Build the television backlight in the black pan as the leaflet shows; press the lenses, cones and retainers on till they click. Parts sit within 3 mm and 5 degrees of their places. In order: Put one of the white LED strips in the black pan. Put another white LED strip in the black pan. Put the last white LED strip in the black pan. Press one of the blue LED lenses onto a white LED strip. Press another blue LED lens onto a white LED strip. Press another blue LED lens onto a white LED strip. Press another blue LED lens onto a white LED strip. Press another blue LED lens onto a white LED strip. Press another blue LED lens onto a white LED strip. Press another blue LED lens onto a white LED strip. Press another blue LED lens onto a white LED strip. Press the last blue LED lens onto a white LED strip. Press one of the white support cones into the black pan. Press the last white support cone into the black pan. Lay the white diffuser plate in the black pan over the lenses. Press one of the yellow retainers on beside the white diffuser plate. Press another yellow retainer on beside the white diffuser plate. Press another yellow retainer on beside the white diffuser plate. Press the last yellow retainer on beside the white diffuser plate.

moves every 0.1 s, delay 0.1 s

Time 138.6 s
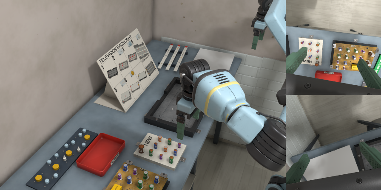C536 R646686614499600500447499415110e723632606 L541682450501600500447500415110e579635384

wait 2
R501500501500501500500
R502500502500503500500
R503500504500505501500
R504500505500508501500
R505500507500510501500
R506500508500512501500e506500498
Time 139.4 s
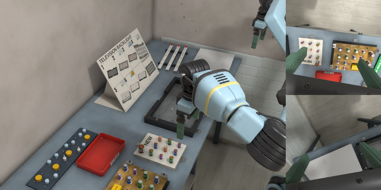C536 R647686615499600500441499420110e725633606 L541682450501600500447500415110e579635384

R508500509500514501500e508500497
R509500510500515501500e509502498
R510501511499517501500e510504498
R511502512499519502500e511505498
R512502513499522502500e513506498
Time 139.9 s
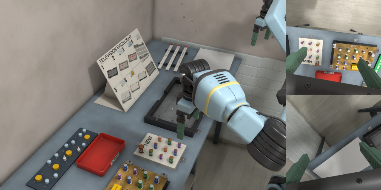C536 R651686621496600500421497438110e729634605 L541682450501600500447500415110e579635384

R513503513499523502500e513507498
R514504514498524502500e513508498
R514505514498526502500
R515506514497527502500
R515508514496528502500
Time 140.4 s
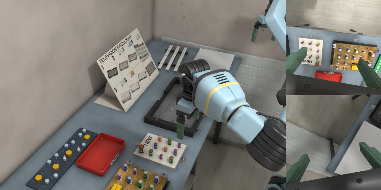C536 R658688628492600499403492479110e736639604 L541682450501600500447500415110e579635384

R515509513496529502500
R515510513496530502500e514513498
R514511512495531502500e513515499
R514513512494532502500e511516500
R513515511493533501500e510516500
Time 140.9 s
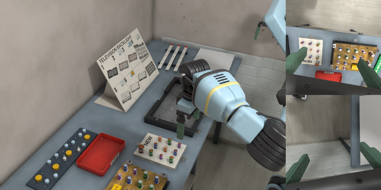C536 R667693635486599497407488534110e743646604 L541682450501600500447500415110e579635384

R511517510492533501500e509517501
R509518509492533501500e507518502
R508519508492533500500e506518502
R506520507491532499500e504519503
R504520506490532499500e503519503
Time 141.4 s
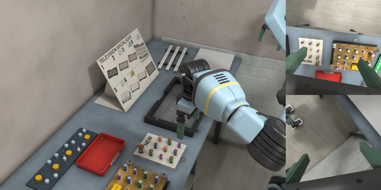C536 R673702641480598492445496584110e748655604 L541682450501600500447500415110e579635384

R502521505490533499500e501520504
R500522504490532498500e500518504
R498521503490532497500e499517504
R496521503490531496500e497518505
R494521502490530496500e493516507
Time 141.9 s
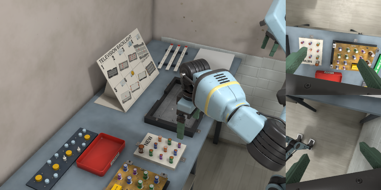C536 R673713644477596486503515599110e748665606 L541682450501600500447500415110e579635384

R492520502490530495500e494515506
R491519501490530494500e492513507
R490517500491529494500e492510507
R490516501492529493500e490508507
R489515501493528493500e489508507
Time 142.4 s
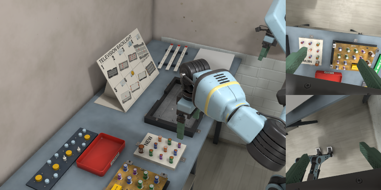C536 R669724644476595481556530577110e744673610 L541682450501600500447500415110e579635384

R488514501493527493500
R488512501494526492500
R489510502495526492500
R490509502496526492500e488503506
R490507503497525492500e488498506 Le501497500
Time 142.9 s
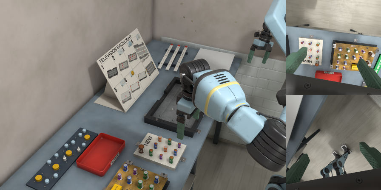C536 R663731645480596480590526535110e738677613 L541682450501600500447500415110e579635384

R491506504497524492500e487497507
R490504505498527491500e486495506 Le501500500
R491503506499526491500e488495506
R493502506500525492500e488495506
R495501506501522493500e490494504
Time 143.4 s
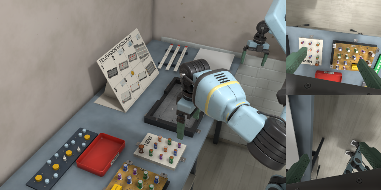C536 R658735647485597483599513492110e731676616 L541682450501600500447500415110e579634384

R496500507501521494500e491493503 Le499502500
R497499507501520494500e491494504
R498497508502519494500e492494503
R498497507503518495500e493492502 Le501498500
R499498507503517496500e494493501
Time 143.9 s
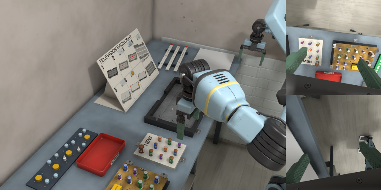C536 R656734651492599489589502454110e726672618 L541682450501600500447500415110e579635384

R500496508503516496500e493493501
R500495508503514496500e494492501
R501496507503513497500e495494501
R502497506502512497500e497495500
R501496506502511498500e497494500
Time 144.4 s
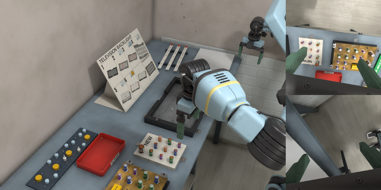C536 R656733655497600495572499431110e723668619 L541682450501600500447500415110e579634384

R501496505502510498500e497494500
R501497504502508499500e498495500
R501498504502506499500
R501498503502504499500
R501499502501503499500
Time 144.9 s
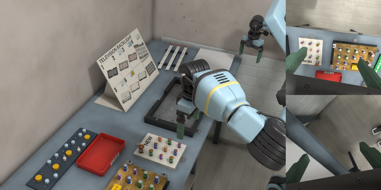C536 R656731657499600499559500419110e722666619 L541682450501600500447500415110e579635384

R500499501
R500499501500501500500
R500500500
hold
hold
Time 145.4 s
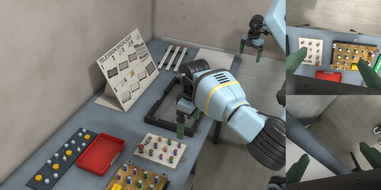C536 R657731658500600500556500417110e722666619 L541682450501600500447500415110e579635384

hold
L500500499
L500500498500499500500
L500500496501498500500
L500499495501498500500
L501499493501497500500
L501499491502496500500e505504491
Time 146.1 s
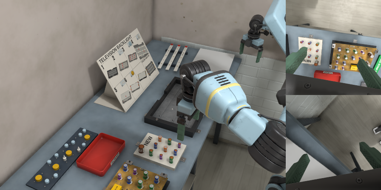C536 R657731658500600500556500417110e722666619 L541682448501600501449501414110e580636383

L501500489502495499500e507503490
L501500488502494499500e507504490
L502500488503494499500e507507488
L502501488503494499500e507509487
L503502487504494499500e508510487
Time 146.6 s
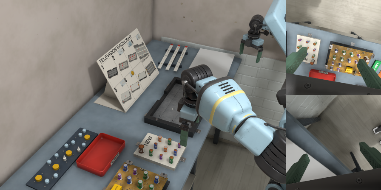C536 R657731658500600500556500417110e722665619 L542682443502600505457505410110e583639377

L504503487504493498500e508512486
L505503488504493498500e507514486
L505504489505493497500e507514487
L505506491506493497500e506518487
L506507493506494497500e505520488
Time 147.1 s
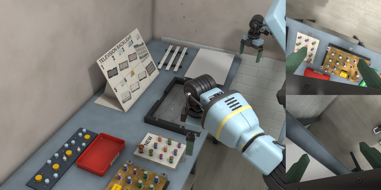C536 R657731658500600500556500417110e722665619 L544683436504599514469514406110e588646369

L506508495506495496500e503520490
L507508498506495495500e502521491
L508508501506496495500e500523493
L508509504506497496500e499523495
L508508507506498496500e497523497
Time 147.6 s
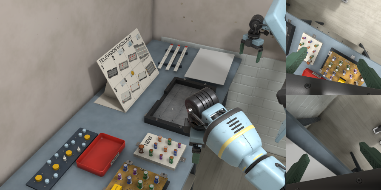C536 R657731658500600500556500417110e722665619 L548688435510596526480527406110e589658364

L509508510506499495500e495523499
L510508514506500495500e492525501
L511506517505501495500e489524505
L511504519505502495500
Re500500499 L511504521504503496500e486520510
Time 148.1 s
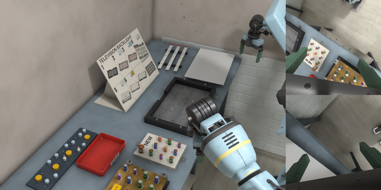C536 R657731658500600500556500417110e722665619 L553691441517592536484539409110e586670364

Re500500499 L512502523503504497500e483519513
L513499524503505497500e482514515
L514498525502505497500e481511518
L515497525501506498500e481507519
L515496524500507499500e482503519
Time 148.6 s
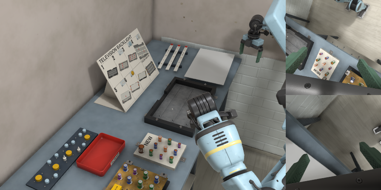C536 R657731658500600500556500417110e722665619 L560692454526588539479545413110e577679371

L515495523499507500500e482500520
L516494523498506501500e482496521
L517494521497506502500e483494521
L517493519497506503500e484491523
L516493517496506504500e485488523
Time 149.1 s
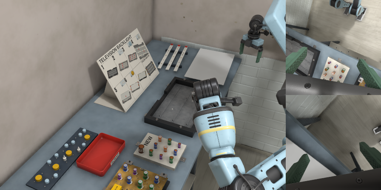C536 R657731658500600500556500417110e722665619 L568689466529590533468541415110e567679382

L515494515495506504500e487485521
L515494514495506504500e489483519
L514495512495505505500e491481518
L513496510495504506500e492482518
L512495508495503506500e495482517
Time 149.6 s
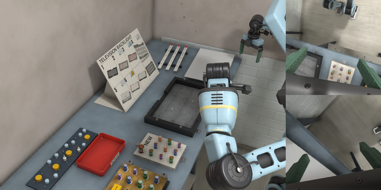C536 R657731658500600500556500417110e722665619 L577686474524595521456530415110e560670394

L510496506494503506500e496480514
L509497505494502506500e497481513
L508496504495502506500e498482514
L507497503495502505500e499483511
L506498502496501505500e501483509
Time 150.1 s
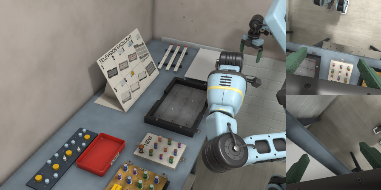C536 R657731658500600500556500417110e722665619 L582684477513599510449515415110e558660402

L505498502496500505500e501485508
L504498501496500505500e501486508
L503498501497501504500e501489506
L502498500498500503500
L502499500498500502500e502491503
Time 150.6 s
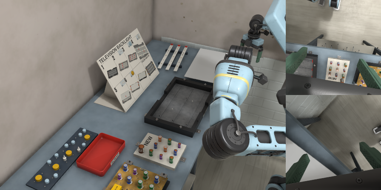C536 R657731658500600500556500417110e722665619 L584683478504600502447504415110e558652407

L502499500498500502500
hold
hold
hold
hold
B501498503
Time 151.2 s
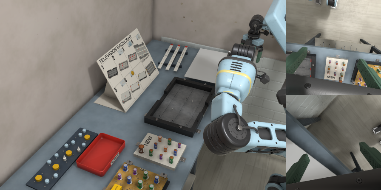C536 R657731658500600500556500417110e722665619 L585682478501600500447500415110e559649408

B502494508
B503489514
B504485519
B506481524
B507477529
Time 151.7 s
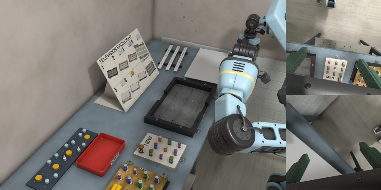C536 R651731661500600500559500420110e717665624 L586682478501600500450501413110e562649407

B508474534
B509472537
B510469540
B511467543
B511465546
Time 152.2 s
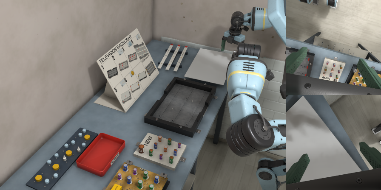C536 R630730670500600500569500428110e701665642 L590682480501600500462501407110e576649407

B512464548
B512463549
B512462549
B512462549
B512463548
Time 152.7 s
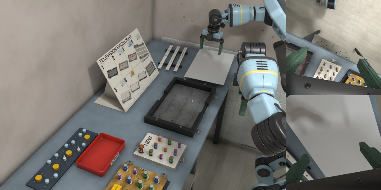C536 R600731677500600500581500442110e675665663 L594682484501600500479501402110e594649409

B512464547
B511466545
B511468542
B510470539
B509473536
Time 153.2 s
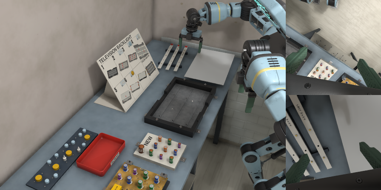C536 R570731680500600500590500457110e646665679 L598682489501600501497501400110e611649414

B507476532
B506479527
B505483522
B504487517
B502491511
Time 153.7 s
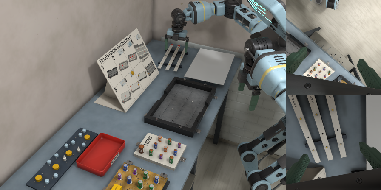C536 R551731679500600500594500467110e626665686 L600682492501600501508501400110e621649419

B501495506
hold
hold
hold
hold
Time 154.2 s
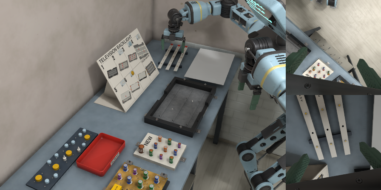C536 R547731678500600500595500469110e623665687 L601682492501600501510501401110e623649420

hold
R499504509500500500460
R497509520500500500460e498509501
R495514532500500500460e496512500
R494519540500501500460e493512499
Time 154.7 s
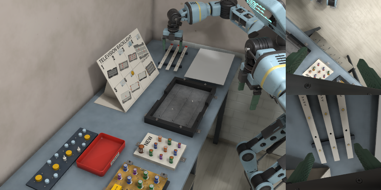C536 R546733684500600500595500469080e622667687 L601682492501600501510501401110e623649420

R493520542500501500463e489510497
R494520540
R495518532500500500500
R497515521
R498509510
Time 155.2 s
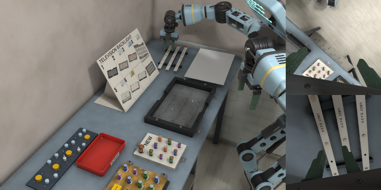C536 R543743704500600500595499468036e616672685 L601682492501600501510501401110e623649420

hold
hold
hold
R495507501
R490513501
R491516500
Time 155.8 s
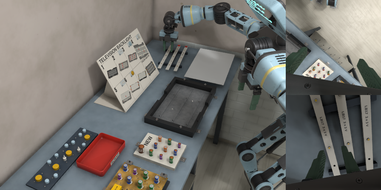C536 R542746706500600500595500468036e613673683 L601682492501600501510501401110e623649420

R496516500
R499515500
R500514500
R500509500
hold
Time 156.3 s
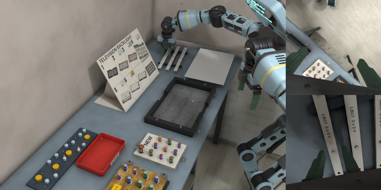C536 R540754706500600500595500468036e609677680 L601682492501600501510501401110e623649420

hold
R500499500500501500464
hold
R500500500
hold
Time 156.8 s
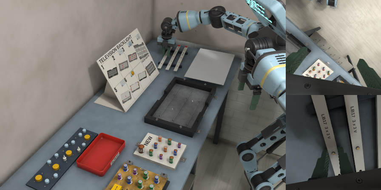C536 R540755706500600500595500467020e608677680 L601682492501600501510501401110e623649420

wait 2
R500499500500499500500
R500490500500498500500
R500480500500496500500
R502478499500486500500
R503481497499475500500
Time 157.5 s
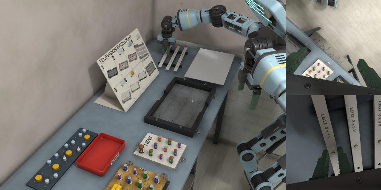C536 R540751706500600500596500471019e610675681 L601682492501600501510501401110e623649420

R505485496499469500500
R507488494500468500500
R509491493500468500500
R510493492500468500500e513495507 Le500500500
R511495491500468499500
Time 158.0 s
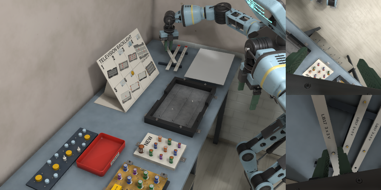C536 R543743703500600500597500525019e616673685 L601682492501600501510501401110e623649420

R512497490500468499500
R514499488499468499500
R515499488499468500500
R515499487499468500500
R516500487500468500500
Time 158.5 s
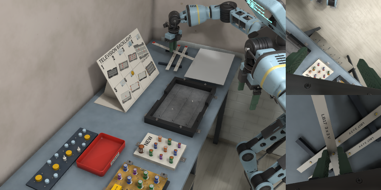C536 R550741697500600500565500576019e625673689 L601682492501600501510501401110e623649420

R516500487500468500500
R516500487500469499500
R515500487500469499500
R514500486499468499500
R514500486499468499500
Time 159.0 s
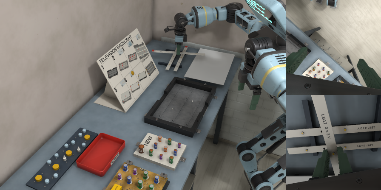C536 R558741690500600501511499599019e634675692 L601682492501600501510501401110e623649420

R513500485500468500500
R511500484500468500500
R509500484499468499500
R508500483499468499500
R507500482500468500500
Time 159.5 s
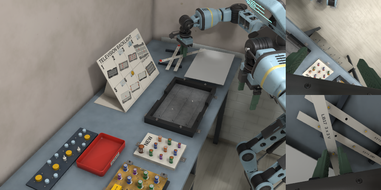C536 R565741682500600500452500588019e640677693 L601682492501600501510501401110e623649420

R506500482500468500500
R504500480500470499500
R502500471500477499500
R500500461499486500500
R496500453499494500500
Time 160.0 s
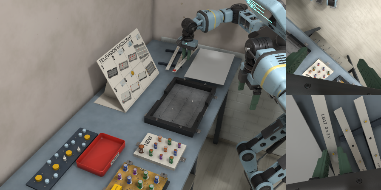C536 R568741670500600501413500549019e640677693 L601682492501600501510501401110e623649420

R491500448500498500500e469489492 Le500501500
R486500447
R482498447
R482500448
R480500449
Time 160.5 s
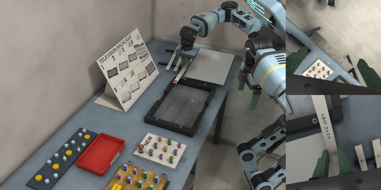C536 R562741643500600501410500544019e622671688 L601682492501600501510501401110e623650421

R479500450499500501500e457490473
R480500450e458488469
R480499449
R480499449
R480500450
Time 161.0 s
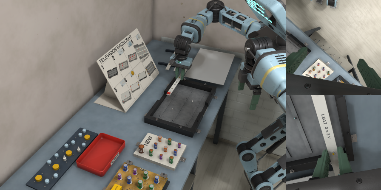C536 R552741615500600500410500544019e599666672 L601682492501600501510500401110e623649421

R480501450
R481504451
R482508455e475502460
R488515469
R494519485
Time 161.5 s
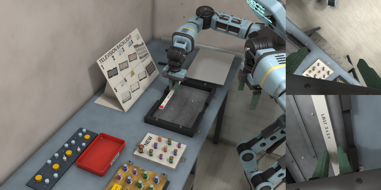C536 R541743589501600500410501544019e582667650 L601682492501600501510500401110e623649420

R498514496
hold
hold
hold
R498506500499500501500
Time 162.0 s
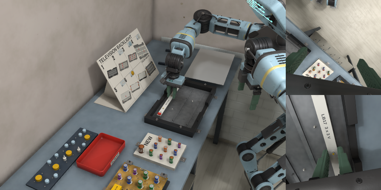C536 R540749585500600500410500544019e580669646 L601682492501600501510501401110e623649420

R496512501
R497512501
R498509500
R499509500
R500508500
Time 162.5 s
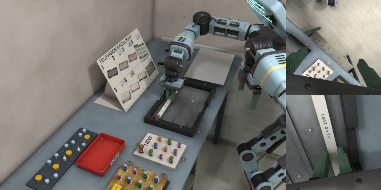C536 R538754585500600499410500544019e579672645 L601682492501600501510501401110e623649420

hold
R500501500
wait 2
R501501500499500500517
hold
R500500500500500500500
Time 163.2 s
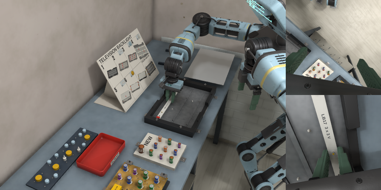C536 R539755585499600498410500544025e579673645 L601682492501600501510501401110e623649420

hold
hold
hold
R500494500500501500500
R500482500500502500500
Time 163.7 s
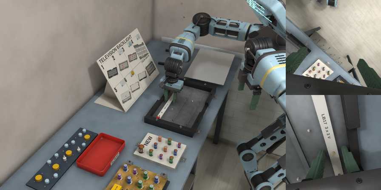C536 R539755585499600498411500545036e579673645 L601682492501600501510501401110e623649420

R500472503500509500500
R501469510500521500500e507480511
R503474519500530500500
R504482530500532500500
R505490538500533500500
